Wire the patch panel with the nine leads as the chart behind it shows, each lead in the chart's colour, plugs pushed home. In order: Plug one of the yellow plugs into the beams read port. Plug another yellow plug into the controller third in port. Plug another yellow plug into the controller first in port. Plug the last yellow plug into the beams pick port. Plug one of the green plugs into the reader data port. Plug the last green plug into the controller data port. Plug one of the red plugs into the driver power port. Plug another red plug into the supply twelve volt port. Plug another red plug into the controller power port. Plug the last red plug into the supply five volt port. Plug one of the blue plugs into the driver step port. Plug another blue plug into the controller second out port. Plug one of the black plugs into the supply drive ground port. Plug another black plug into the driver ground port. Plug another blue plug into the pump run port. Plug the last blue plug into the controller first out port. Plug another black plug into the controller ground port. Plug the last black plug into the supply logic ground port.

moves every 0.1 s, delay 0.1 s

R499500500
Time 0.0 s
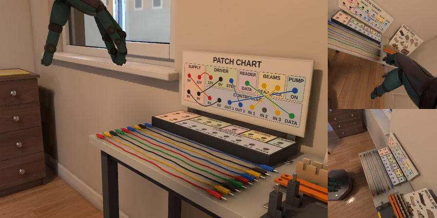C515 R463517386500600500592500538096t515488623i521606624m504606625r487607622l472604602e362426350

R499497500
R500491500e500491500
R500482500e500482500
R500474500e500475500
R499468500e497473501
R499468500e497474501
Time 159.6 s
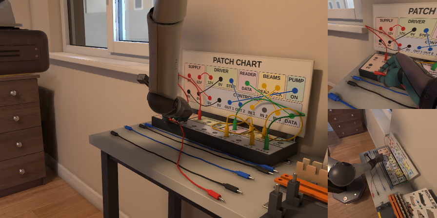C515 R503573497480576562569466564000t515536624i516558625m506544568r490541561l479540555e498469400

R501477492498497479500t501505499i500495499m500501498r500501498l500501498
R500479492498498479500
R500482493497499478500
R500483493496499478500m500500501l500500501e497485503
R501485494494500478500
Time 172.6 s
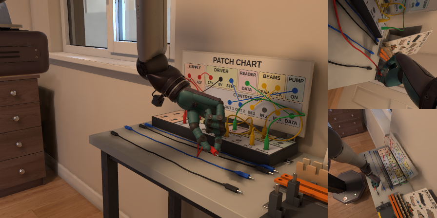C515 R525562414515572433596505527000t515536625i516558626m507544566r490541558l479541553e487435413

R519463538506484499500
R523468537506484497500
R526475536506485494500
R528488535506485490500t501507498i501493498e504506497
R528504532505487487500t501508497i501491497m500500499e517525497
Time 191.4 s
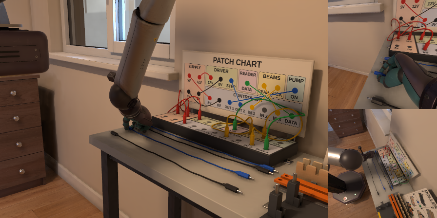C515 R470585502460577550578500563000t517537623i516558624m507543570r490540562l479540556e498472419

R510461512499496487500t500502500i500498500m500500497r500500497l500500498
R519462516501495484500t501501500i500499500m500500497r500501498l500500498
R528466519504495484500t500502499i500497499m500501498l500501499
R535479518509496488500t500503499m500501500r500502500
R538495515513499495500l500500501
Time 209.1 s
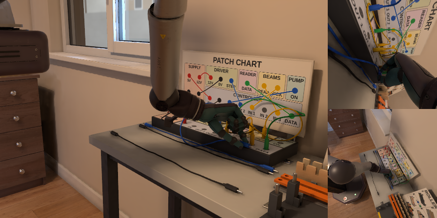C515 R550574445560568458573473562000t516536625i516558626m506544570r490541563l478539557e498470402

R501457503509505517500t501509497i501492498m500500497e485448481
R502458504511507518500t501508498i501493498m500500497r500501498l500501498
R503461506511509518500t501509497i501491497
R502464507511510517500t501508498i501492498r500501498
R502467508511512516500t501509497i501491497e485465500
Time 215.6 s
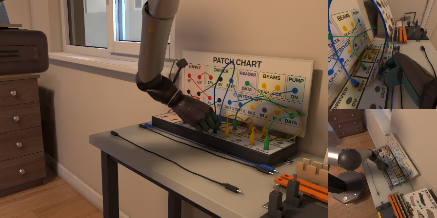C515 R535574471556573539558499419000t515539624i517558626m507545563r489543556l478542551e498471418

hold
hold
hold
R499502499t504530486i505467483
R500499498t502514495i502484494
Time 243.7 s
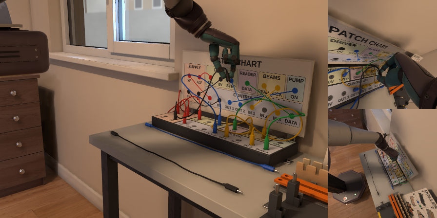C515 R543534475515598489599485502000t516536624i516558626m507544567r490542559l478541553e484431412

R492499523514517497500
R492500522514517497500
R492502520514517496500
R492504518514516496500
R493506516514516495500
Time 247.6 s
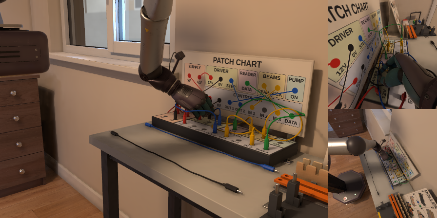C515 R536570498557571540559499419001t514534624i516557626m507544567r490542560l478541554e494472439

hold
Rt501508498i501491497l501499501
R499500500t502513496i503486495m500500499r500500499l501500500
R499501501t502518494i503482493m500500498r499500498l500500499
R498505501m500500497r499501497l500501498
R498508501
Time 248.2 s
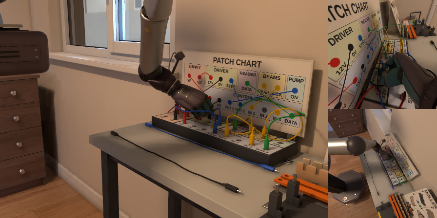C515 R536570499557571540559499419000t515535624i516556626m507544566r490542558l478541553e494473439

R498510500t502521492i504479491m500501498r500501498l500501498
R498511500t503524491i505476489
R498510501t503527489i505473487
R497511501t503530486i506470484
Rt503533484i507467482
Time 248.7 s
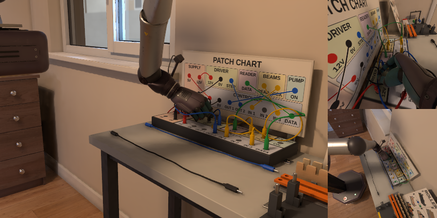C515 R535572499558571540558498419000t516536624i516556626m507545563r490543556l478542551e493475440

Rt503534483i506465480
Ri507465480m500500499
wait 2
R500502499t503530486i506468483m500500501l500500501
R501499498t501517493i503482492m500500502r500498504l501498502
R501496497t500501499i500500498m499499506r500496506l501499504
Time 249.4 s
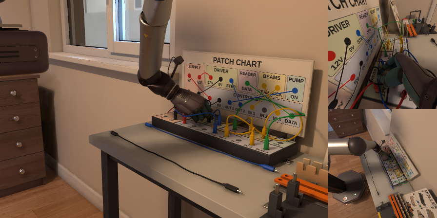C515 R535573499558571540559498419000t516537624i516556626m507545563r490543556l478542551e493475440

R499493497t499495500i499506499m499498509r500499505l500498504
R495485495t499494501i498507500r500500503l500499503
R490477492t500494500i499507500m500500505r500500502
R485468492498497500500t500496500i499503500r500499503l500500502
R482462493494493501500t500499500i500501500m500500502r500500502e498465489
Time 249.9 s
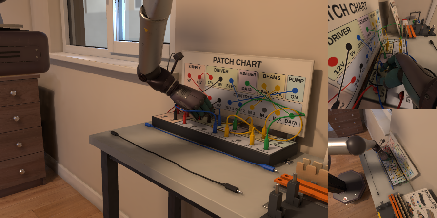C515 R534569497557571540559499419008t515530624i515563625m506543573r490540563l478540556e494471438

R480461497491488502500t500501500m500500501r500500502e496462489
R480464501488485503500r500500502l501500502e494463491
R480470505487483503500
R480475508487483503500
R479480509487483503500
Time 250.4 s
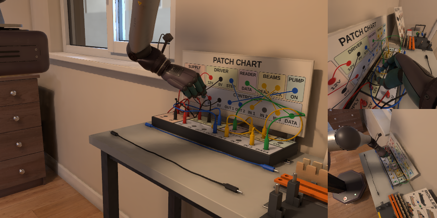C515 R525554497548578539572490432009t515530624i515564625m506544574r490540566l479540559e492455434

R479482510487482503500
R478485510487482503500
R478488511487482503500
R477491512487482503500
R477493512488482503500
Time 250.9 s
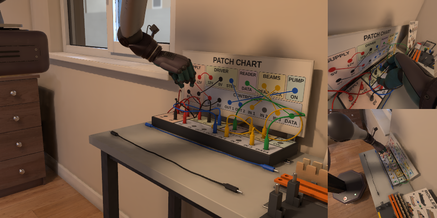C515 R515547501534588534588482457009t515530624i515564625m506544574r490540566l479540559e487444435

R476495512488482503500
R476497512488482503500e494492505
R476500512488482502500
R476502512488482502500
R476505512488482502500
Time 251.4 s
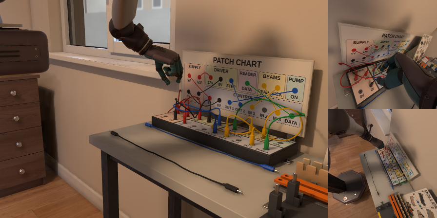C515 R505545506522595524597481486009t515530624i515564625m506544574r490540566l479540559e484439437

R476507512488481503500
R477509511489481503500
R478511510489481503500
R479514509489482502500
R480517508489481501500e499509512
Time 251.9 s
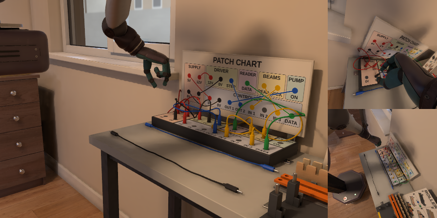C515 R494549511514598511597485518009t515530624i515564625m506544574r490540566l479540559e481437442

R482521508489481501500e501512512
R484524507489481502500
R486528506489481502500
R488533504489481501500
R491539503490483500500
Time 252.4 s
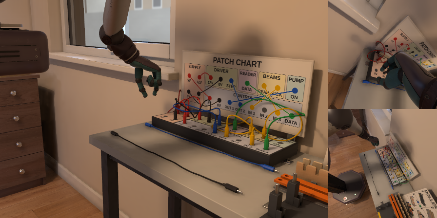C515 R486559515510599497588493547009t515530624i515564625m506544574r490540566l479540559e481442448

R494543501492485500500e505530515
R497540500495489500500e506531512
R499533499497494500500e505528509
R500520499
R500509499500499500500
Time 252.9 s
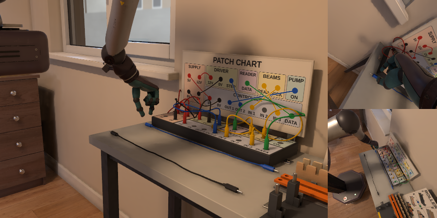C515 R484576515512598487576499565009t515530624i515564625m506544574r490540566l479540559e482454455

R500502499
hold
hold
R499504498
R498509496
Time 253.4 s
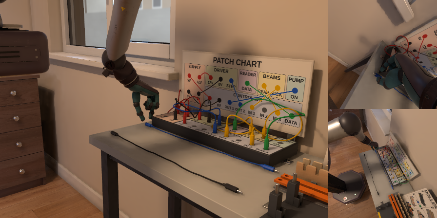C515 R484579515512598487575499566009t515530624i515564625m506544574r490540566l479540559e483457455

R498512496
R499511498
R499507498
R497503497
R493500493
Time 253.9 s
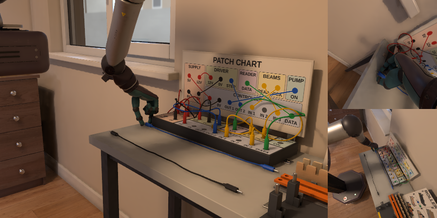C515 R483583514512598487575500566009t515530624i515564625m506544574r490540566l479540559e483460456

R490499491
R490499489
R492499488
R497500485
R502500483
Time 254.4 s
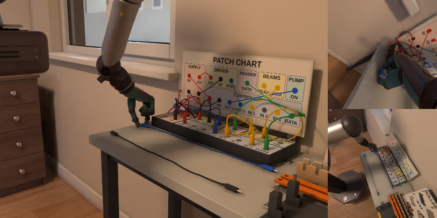C515 R480583511512598487575499566009t515530624i515564625m506544574r490540566l479540559e483459456

R506499481e508498486
R508499480t500503500i500497500
R507499482t501508498i501493498m500500499r500500499
R502500485t500502500i500497500m500500499
R494500485t501508498i501492498m500500499
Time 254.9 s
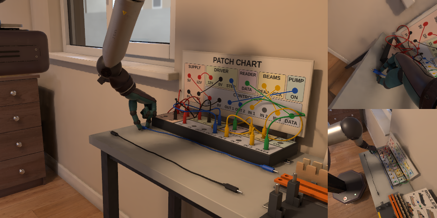C515 R482583503512598487575499566002t516535623i516560624m506544574r490540566l479540559e486458450

R487499485t499498501i499501501m500500501
R483499484t500507498i501494498m500500499r500501499l500500499
R482499484t501514495i502487495m500500497r500500497l500500497
R481500483t500496501i500503501m500500501r500500501l500499501e503504497
R482500484m500500502l500500501
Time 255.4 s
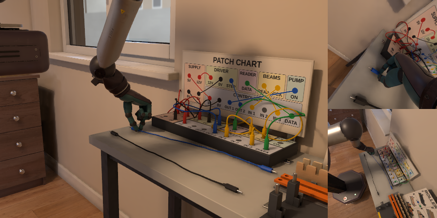C515 R477583497512598487575499566000t516541622i517553623m506544572r490540564l479540558e487458450

R487500488i499508503r500500502
R493499493l500500501
R496496496
R498492498
R499486499
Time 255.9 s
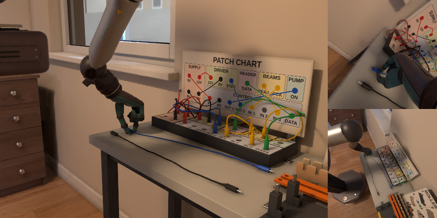C515 R472583492512598487575499566005t515533624i516561626m506544574r490540566l478539560e487459449

R500482499
R500485499
hold
hold
hold
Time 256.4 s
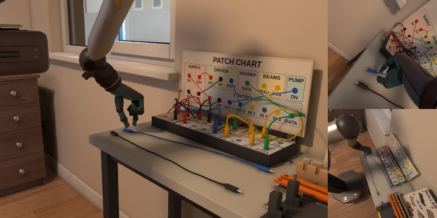C515 R472578492512598487575499566005t515533624i516561626m506544574r490540566l478539560e486454448

R507484496504500498500t500497500i499503499
R515470492508500495500e503479476
R525463486512500492500e506478465
R531466481515500490500e509484458
R536471478516500489500e510490455
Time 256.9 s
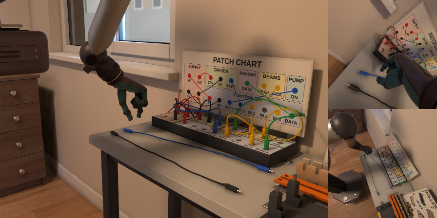C515 R477570491517598495575491565009t515530624i515563625m506544575r490540566l478539560e487448441

R539474476517500489500e510494451
R541476474517500490500e508497449
R543478471516500490500e506498448
R544479470515500490500e504498446
R545481468514500491500
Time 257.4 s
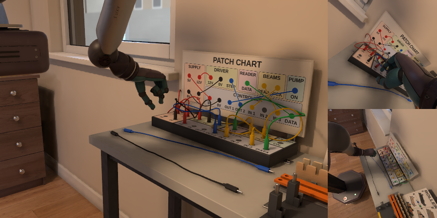C515 R497557480533592521571461559009t515530624i515563625m506544575r490540566l478539560e491444415

R547482467513500492500
R547483466512500493500
R547484465510500494500
R547485464508500495500
R547486463506500496500
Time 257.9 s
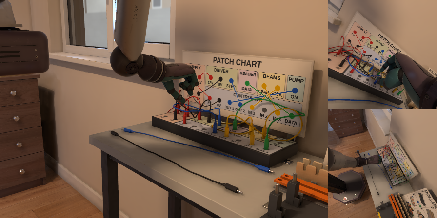C515 R516549468543583536566444550009t515530624i515563625m506544575r490540566l478539560e490443398

R547487462e487493467
R547489460e487492471
R546491460499499501500
R546494459496499503500
R544498459493500505500
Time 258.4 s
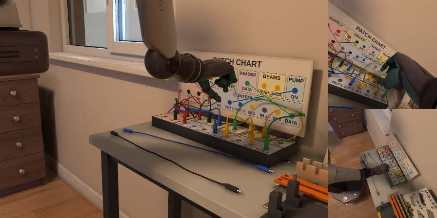C515 R538544451545580540564440548009t515530624i515563625m506544575r490540566l478539560e484439384

R541502460489500508500
R537507462486500510500
R531512466484500511500
R524518471483500511500
R518523476482500512500
